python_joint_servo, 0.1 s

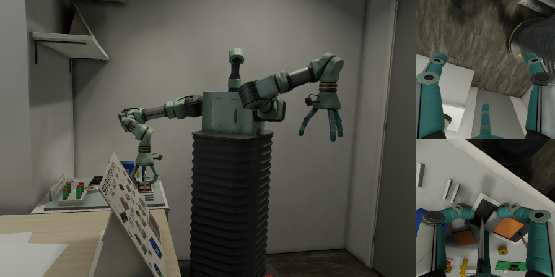R joints 58 69 -81 132 -143 98 173, 326 -314 28, 0 0 -100, 75 66 0, 47, tips 0 -30 135, 29 14 136, -29 14 136. L joints 99 1 65 106 17 143 101, 330 501 334, 0 0 -100, 0 -100 0, 142, tips 0 82 147, 71 -41 147, -71 -41 147. Torso joints 321. Base. Camera 1593 737 470, -86 -48 -13, -49 87 3
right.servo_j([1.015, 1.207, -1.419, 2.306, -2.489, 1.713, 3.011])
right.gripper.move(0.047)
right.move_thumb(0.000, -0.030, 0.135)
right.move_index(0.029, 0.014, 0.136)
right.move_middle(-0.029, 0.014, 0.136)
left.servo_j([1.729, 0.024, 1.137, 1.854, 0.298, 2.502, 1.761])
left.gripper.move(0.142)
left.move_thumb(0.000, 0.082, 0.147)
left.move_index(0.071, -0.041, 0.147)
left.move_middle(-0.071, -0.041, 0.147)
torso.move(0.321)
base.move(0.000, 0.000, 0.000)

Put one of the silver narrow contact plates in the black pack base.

right.servo_j([1.010, 1.206, -1.418, 2.305, -2.492, 1.712, 3.011])
right.gripper.move(0.045)
right.move_thumb(0.000, -0.032, 0.135)
right.move_index(0.026, 0.015, 0.134)
right.move_middle(-0.027, 0.015, 0.135)
